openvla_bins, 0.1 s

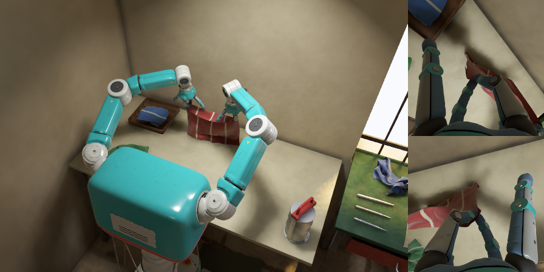R 147 -90 1812, 12 51 85, 14 84 -53, 0, tips 0 -6 123, 85 0 118, 0 5 124, -85 0 117. L -70 -160 1883, 11 52 85, 41 -80 44, 0, tips 0 5 123, 83 0 119, 0 -6 123, -75 0 122. Base. Camera 1460, 0 -71 -71

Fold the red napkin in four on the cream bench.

125 134 125 128 128 128 0 128 128 128 128 128 128 128 128 128 128 128 128 126 134 125 128 128 128 0 128 128 128 128 128 128 128 128 128 128 128 128 128 128 128
